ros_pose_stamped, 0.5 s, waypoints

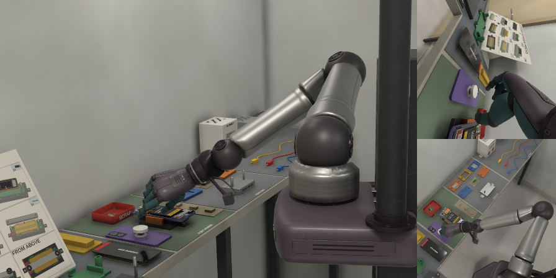R 483 -215 65, 61 -36 -71, 61 78 14, 38, tips 15 10 125, 15 83 126, 6 43 74, -10 40 66, -21 39 59. Camera 44 1336 638, 18 -95 -24, -98 -17 -4
pose: {position: {x: 0.4835, y: -0.2146, z: 0.0653}, orientation: {x: 0.327, y: 0.864, z: -0.063, w: 0.377}}
gripper: {position: 0.0375}
thumb: {thumb_x: 0.0154, thumb_y: 0.0105, thumb_z: 0.1247}
index: {index_x: 0.0151, index_y: 0.0827, index_z: 0.1258}
middle: {middle_x: 0.0064, middle_y: 0.0433, middle_z: 0.0739}
ring: {ring_x: -0.0097, ring_y: 0.0400, ring_z: 0.0660}
little: {little_x: -0.0213, little_y: 0.0390, little_z: 0.0593}

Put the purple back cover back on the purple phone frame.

pose: {position: {x: 0.5004, y: -0.1953, z: 0.0533}, orientation: {x: 0.157, y: 0.874, z: -0.080, w: 0.452}}
gripper: {position: 0.0379}
thumb: {thumb_x: 0.0154, thumb_y: 0.0102, thumb_z: 0.1247}
index: {index_x: 0.0151, index_y: 0.0829, index_z: 0.1258}
middle: {middle_x: 0.0064, middle_y: 0.0431, middle_z: 0.0732}
ring: {ring_x: -0.0095, ring_y: 0.0400, ring_z: 0.0651}
little: {little_x: -0.0211, little_y: 0.0390, little_z: 0.0584}
